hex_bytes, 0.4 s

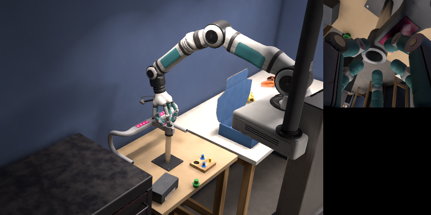R 64 1011 1739, 26 94 -22, 85 -11 52, 44, tips 0 -30 147, 28 -9 147, 18 24 146, -17 24 147, -28 -9 146. Base. Camera 1251, 2 47 88, 100 -4 0

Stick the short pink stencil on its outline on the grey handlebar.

8917CC850800800800B94800800800800800800800800800800800800800800800800800800
